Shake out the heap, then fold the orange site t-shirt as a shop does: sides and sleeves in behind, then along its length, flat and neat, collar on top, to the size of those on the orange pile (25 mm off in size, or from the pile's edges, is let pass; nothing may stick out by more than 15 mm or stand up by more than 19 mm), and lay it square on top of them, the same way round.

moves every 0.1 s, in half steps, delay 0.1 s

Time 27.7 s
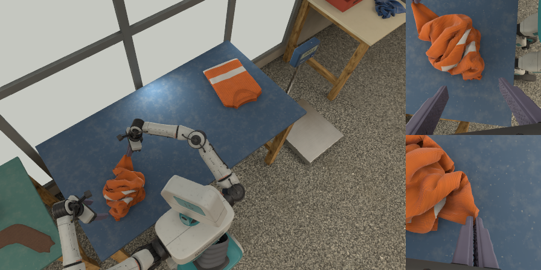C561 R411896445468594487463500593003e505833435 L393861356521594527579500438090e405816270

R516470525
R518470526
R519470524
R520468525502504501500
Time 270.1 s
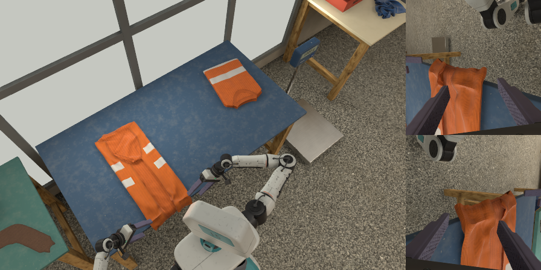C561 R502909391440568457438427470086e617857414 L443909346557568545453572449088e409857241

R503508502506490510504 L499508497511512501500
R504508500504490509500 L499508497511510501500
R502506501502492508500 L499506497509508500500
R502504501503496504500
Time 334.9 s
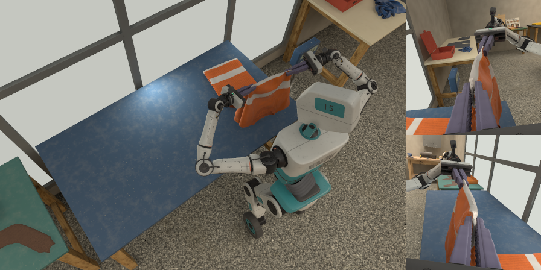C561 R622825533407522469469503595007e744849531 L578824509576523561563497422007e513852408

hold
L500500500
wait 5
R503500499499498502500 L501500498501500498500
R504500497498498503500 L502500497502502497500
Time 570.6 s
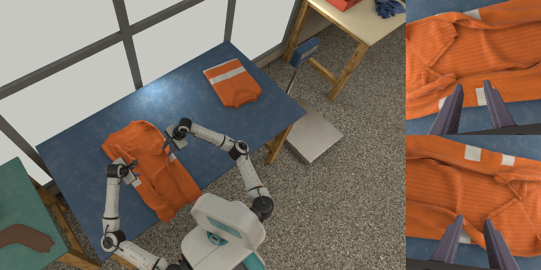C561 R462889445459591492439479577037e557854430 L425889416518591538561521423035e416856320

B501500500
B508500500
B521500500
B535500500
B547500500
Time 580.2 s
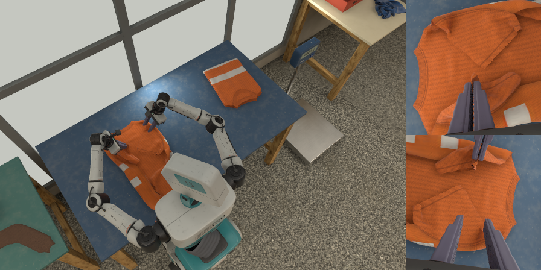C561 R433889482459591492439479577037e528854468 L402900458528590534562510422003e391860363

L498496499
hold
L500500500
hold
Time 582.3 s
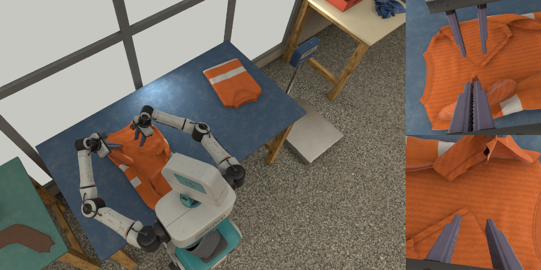C561 R418912469472595483438496579044e507859458 L396890452540583539561508421003e387859357

R494520494 L496494495
R495514497499500497500 L495496497502500497500
R498508499
L498500499
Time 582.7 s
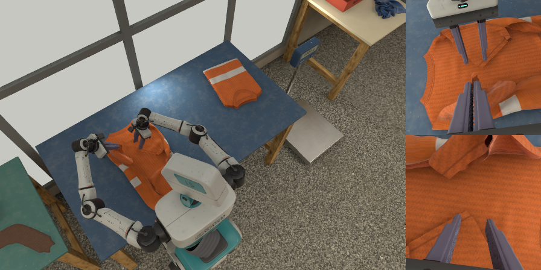C561 R417916468475595482438498579044e505860456 L395889452543581541561507421003e387859356

hold
hold
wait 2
R500502500
R500506500
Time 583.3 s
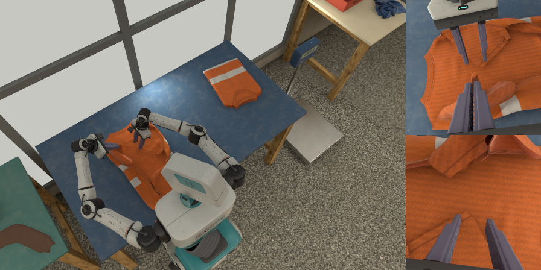C561 R417916468475595482438498579044e505860456 L395889452543581541561507421003e387859356

R499508502
R499506502
R500506500
R500506500
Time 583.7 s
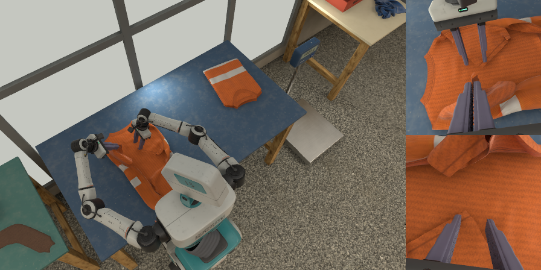C561 R417917468475595482438498579044e505860456 L395889452543581541561507421003e387859356

R500508500
R500508500
R500506500
R500506500
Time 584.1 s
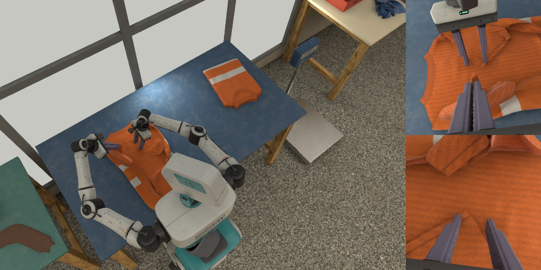C561 R417919468475595482438498579044e505861455 L395889452543581541561507421003e387859356

R500508500
R500508500
R501506498
R501506498
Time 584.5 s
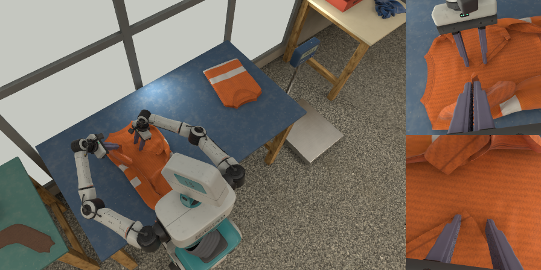C561 R417920468475595482438498579044e505862455 L395889452543581541561507421003e387859356

R500506500
R500506500
R500506500 L500500500
hold
R500500500
hold
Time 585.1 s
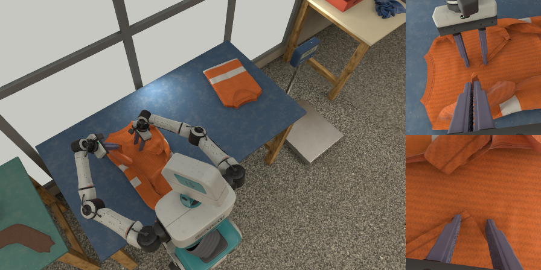C561 R417921468475595482438498579043e505862455 L395889452543581541561507421003e387859356

hold
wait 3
R500502500500500500495
hold
hold
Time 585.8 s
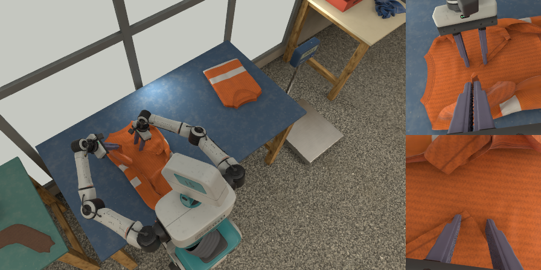C561 R417921468475595482438498579041e505862455 L395889452543581541561507421003e387859356

hold
R500502500500500500496
R501502498
R502502497502500501496
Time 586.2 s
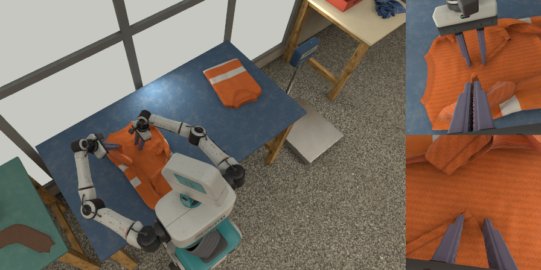C561 R417921468475595482438499579035e505862455 L395889452543581541561507421003e387859356

hold
R502502497500500500495
R502502497
R504502497499500502496
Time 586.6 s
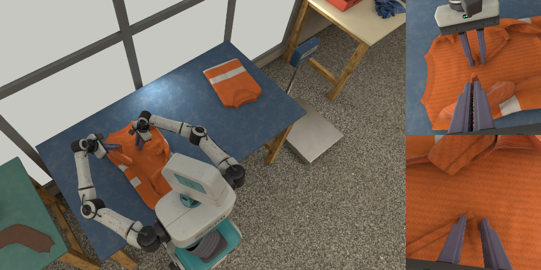C561 R418921467475595483438498579026e506862456 L395889452543581541561507421003e387859356

R505502496
R502502497500500500496
R502502497
R502502497500500500495
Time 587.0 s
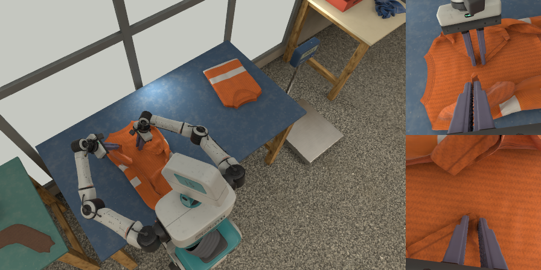C561 R418921466475595482438498578018e507863457 L395889452543581541561507421003e387859356

R502502497
R502502497500502500494
R503502495500500500494
R505502496
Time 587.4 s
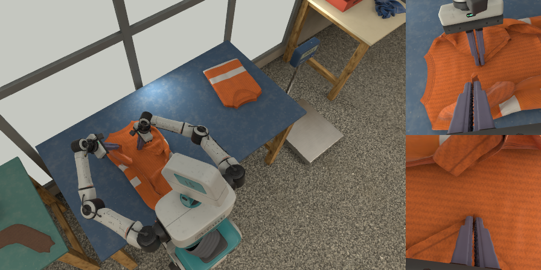C561 R419921465474595483438498579005e509864458 L395889452543581541561507421003e387859356

R505502496
R504502493
R503502495
hold
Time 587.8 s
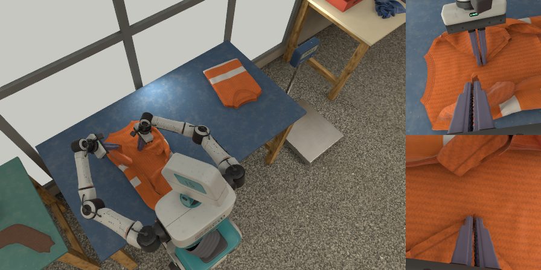C561 R420921464474595483438498579005e510864458 L395889452543581541561507421003e387859356

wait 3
R500496500
R500490500
R496482500
R494478499
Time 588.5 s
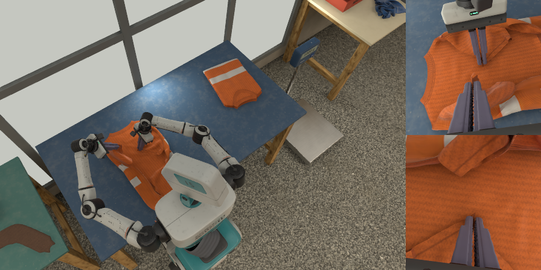C561 R420920464474595482438498579005e509863458 L395889452543581541561507421003e387859356

R488478498
R485480498
R484482496
R486486497
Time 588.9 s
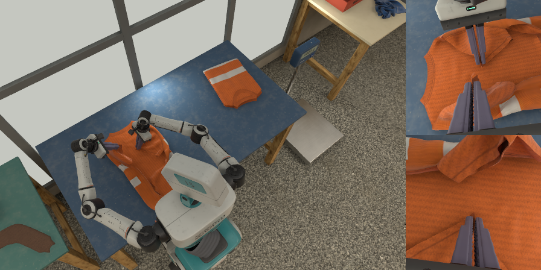C561 R417915464474595482438498578005e506860457 L395889452543581541561507421003e387859356

hold
hold
hold
hold
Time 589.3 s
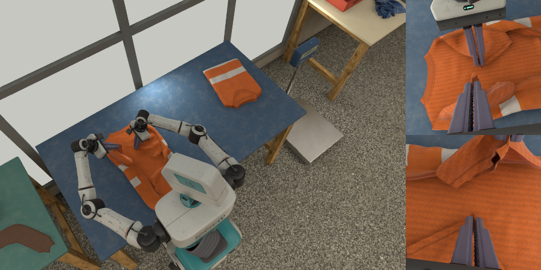C561 R416914463474595482438498578005e505859456 L395889452543581541561507421003e387859356

R500500500
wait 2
R497496498499500502500
R492494498498500503500
R488492498497500505500
R486492497497500505500
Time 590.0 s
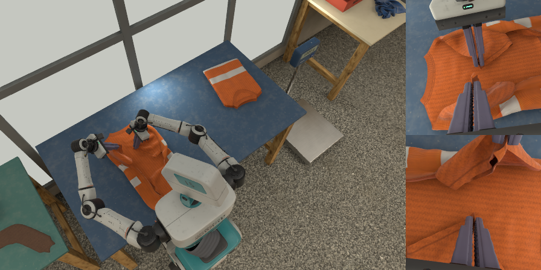C561 R414913463472594481438497579005e505859456 L395889452543581541561507421003e387859356

R487494495498500508500
R485496494498500508500
R484496496496500507500
R481496494496500507500
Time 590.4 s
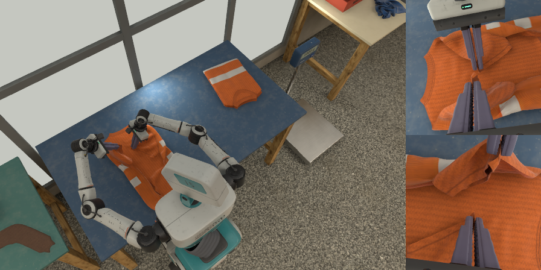C561 R411911462467592479438496579005e505860456 L395889452543581541561507421003e387859356

R482500492498500508500
R483504493498500508500
R483506493497500505500
R483510493498500503500
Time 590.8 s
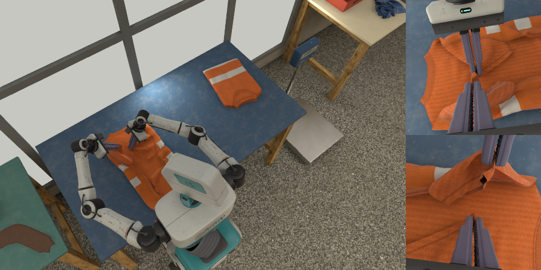C561 R407912461463590477439494579005e504861455 L395889452543581541561507421003e387859356

R483510493498500503500
R485512494497500505500
R485510494
R489510496500500504500
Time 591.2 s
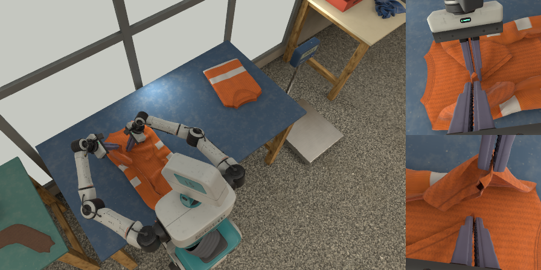C561 R404914459460588476439494579005e502862453 L395889452543581541561507421003e387859356

hold
R500502500
hold
hold
hold
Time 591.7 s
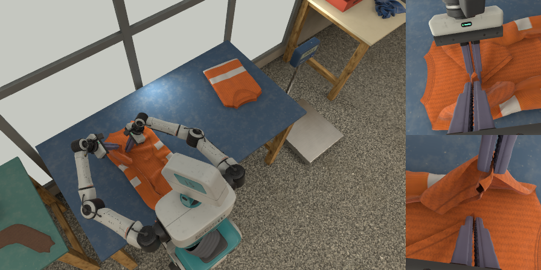C561 R403915459459588476439493579005e502863453 L395889452543581541561507421003e387859356

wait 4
R500504500
R498506499499500497500
R497510498
R497510498
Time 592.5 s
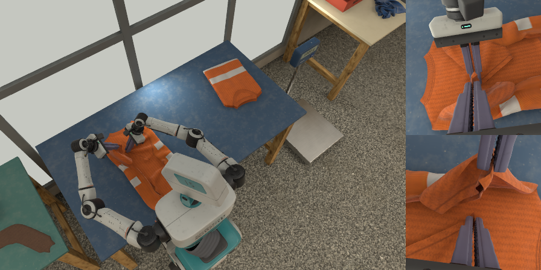C561 R403916459460588476439494579005e501863452 L395889452543581541561507421003e387859356

R497512498498500499500
R497512498
R497510498
R498508499500500500511
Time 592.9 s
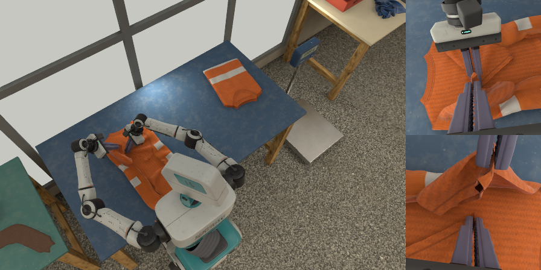C561 R402919458460588475438495579005e500863451 L395889452543581541561507421003e387859356

hold
hold
hold
hold
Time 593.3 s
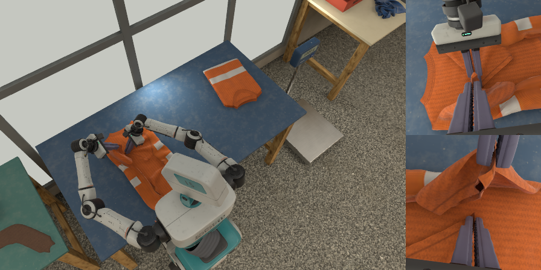C561 R402919458461588475438495579016e499864450 L395889452543581541561507421003e387859356

hold
R500500500500500500510
R499500502
R495500504500500500510
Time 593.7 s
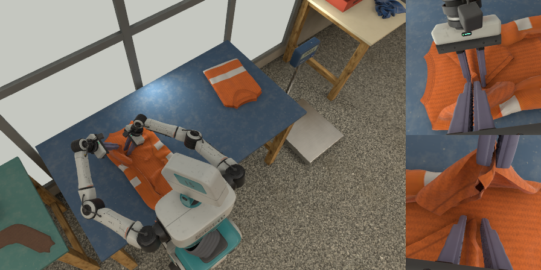C561 R402919458461588475438495579026e499863450 L395889452543581541561507421003e387859356

R494500506
R493500508
R492500509
R492498509
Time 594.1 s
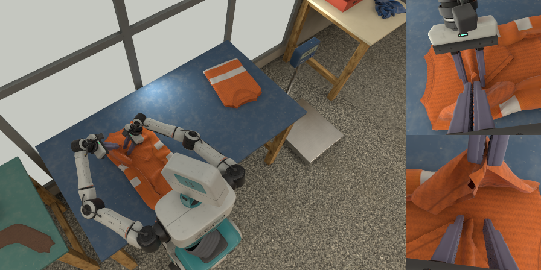C561 R400919460461588474438495579036e496862448 L395889452543581541561507421003e387859356

R494498506
R497500505
hold
hold
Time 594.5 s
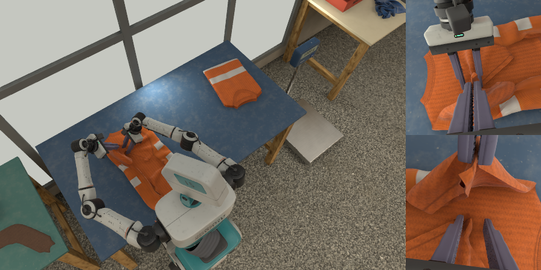C561 R400919461461588475438495579036e494860446 L395889452543581541561507421003e387859356

hold
hold
R500496500
R500492500
R500488500
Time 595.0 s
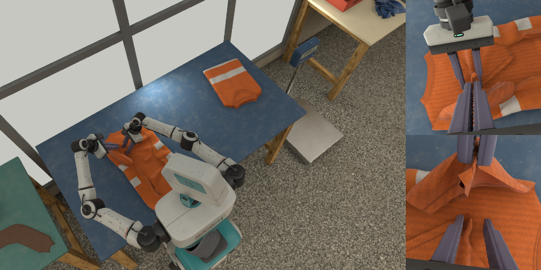C561 R400918461461588475438495579036e494860446 L395889452543581541561507421003e387859356

R500486500
R501486503
R501486503502500501500
R502484501
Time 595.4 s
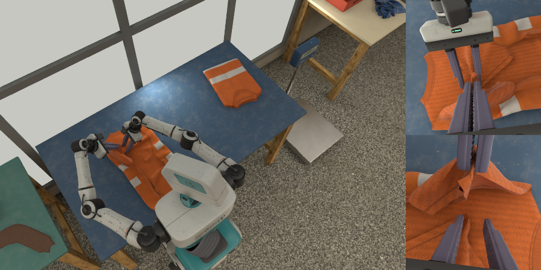C561 R400915461460588475438494579036e495859447 L395889452543581541561507421003e387859356

R502482501
R503482502
R503482502501500503500
R504480505
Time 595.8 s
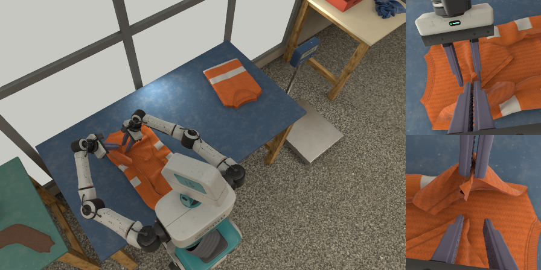C561 R400911462459588476439493579036e497858449 L395889452543581541561507421003e387859356

R509480508502500501500 L501500503
R516476512
R523476515503500502500 L503500502
R530476519 L503500502499498502500
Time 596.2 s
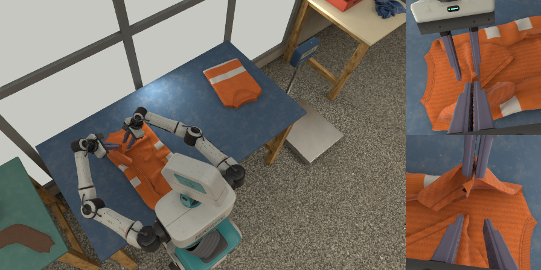C561 R404906464458588478439491578036e502857454 L395889452543581541561507421003e387859357

R537476523502500501500 L504500505
R542476528502500501500 L504500505
R545476530503500502500 L506502506
R545476530 L506500506
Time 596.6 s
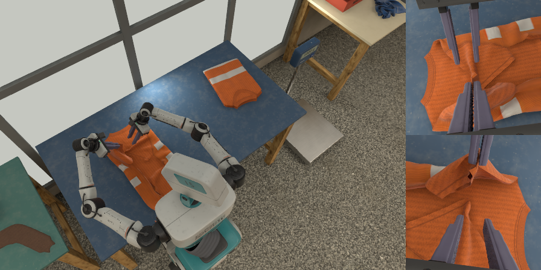C561 R413901470457588480439488578036e511857460 L396889453542581541562507422003e387859357

R543478529502498501500 L506500506
R542480528503498499500 L508500507499500502500
R541482525504500500500 L508502507
R537484523 L509502508498500503500
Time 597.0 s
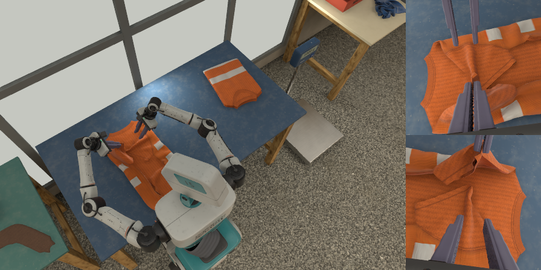C561 R422896476457588482439486578036e520857465 L398889454541582540562507422003e388859359

R536488525503500499500 L511504509498500503500
R535488524504500500500 L514508512498500503500
R534486521504500500500 L516510516498500503500
R534488521503500499500 L518512517
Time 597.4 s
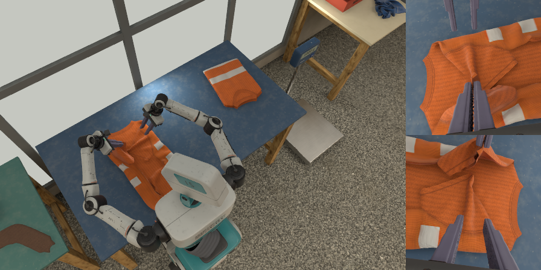C561 R430893481456589485439483577036e527856468 L401890457539584539562508422003e389858361

R531488522503500499500 L518512517498500503500
R530490519503500499500 L518514517
R530490519503500499500 L520514518498498503500
R529492518503500499500 L521514516
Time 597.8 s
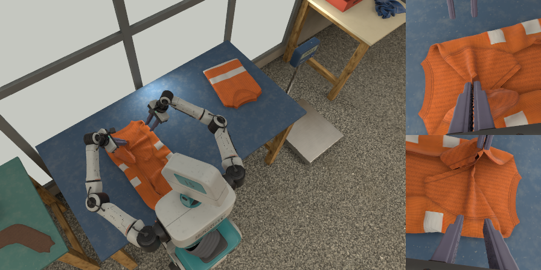C561 R437891486457589487439482577036e533855469 L405893461537585538562508422003e391859364

R527494517502500501500 L521514516499500502500
R525496516502500501500 L518514517499500502500
R523496515503500499500e515508502 L516512516
R521496512e513508501 L514512512501500503500
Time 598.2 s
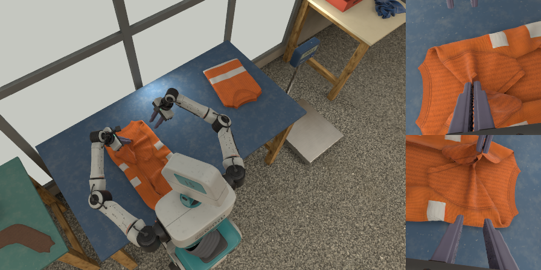C561 R443890489456589489439480577036e537856470 L409896464536586537562508422003e394859368

R517496510503500499500e512500502 L515510511501500503500
R509498508 L509506508499500502500
hold
hold
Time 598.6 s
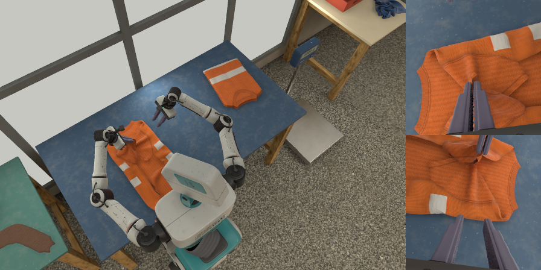C561 R445889491457589490439479577036e539856470 L411898466534586537562509422003e395859369

hold
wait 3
L499500502
hold
hold
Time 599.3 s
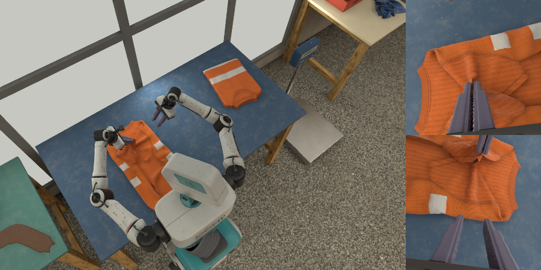C561 R445889491457590490439479577036e539856470 L411898466535586537562509422003e395859369

hold
L505502503
L508506507
L511512509
L513514510
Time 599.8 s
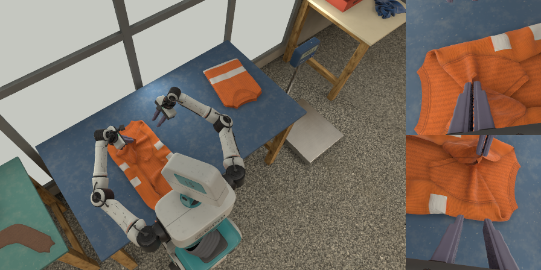C561 R445889491457589490439479577036e539856470 L412899467535586537561509422003e396860370

L514514512499500502500
L514514512
L515516513
L514520512
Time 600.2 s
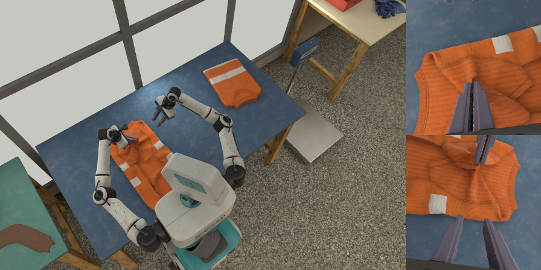C561 R445889491457590490439479577036e539856470 L415902470534587536561509421003e398861372

L514520512499498502500
L514520512
L512520511
L510520510498500499500
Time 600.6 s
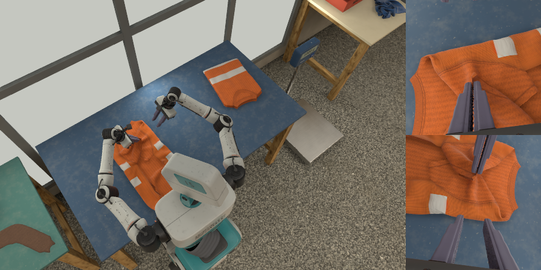C561 R445889491457590490439479577036e539856470 L418906472533587536562509422003e400862374

L513522510
L511522509497500501500
L508520507
L508516507
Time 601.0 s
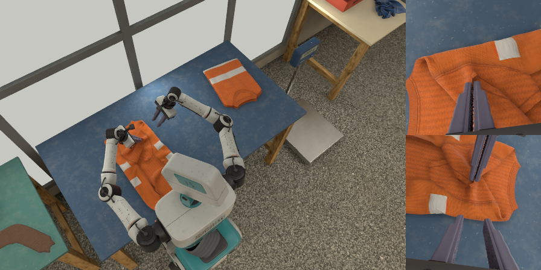C561 R445889491457590490439479577036e539856470 L421911474533588534562507422003e403863377

L506516506
L504512505
L503508504
hold
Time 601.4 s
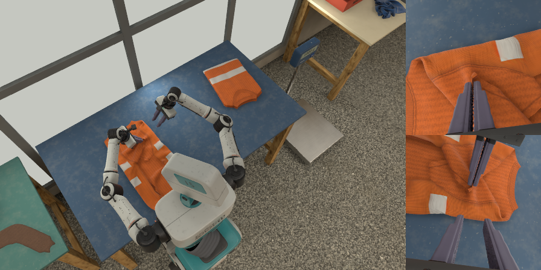C561 R445889491457590490439479577036e539856470 L422914475533588534562508422003e404864378

L500500500498500499500
hold
hold
hold
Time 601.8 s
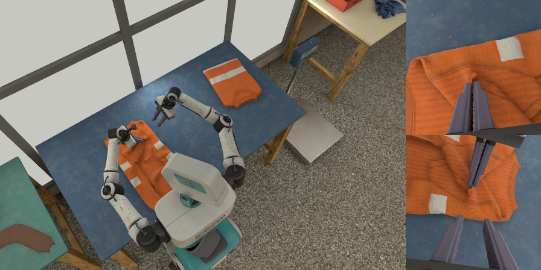C561 R445889491457589490439479577036e539856470 L422914475533588534562507422003e405864378

L501502503
L503506504
L504508505
L504510505
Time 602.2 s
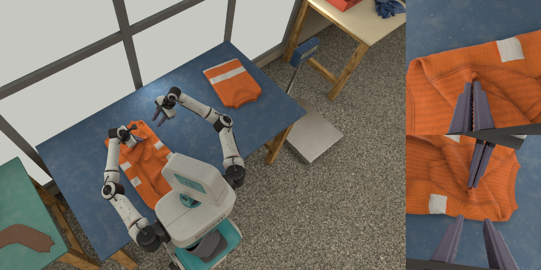C561 R445889491457590490439479577036e539856470 L422915476533588534562507422003e406864379

L504512505
L504512505
L505510503
L503506502501500503513
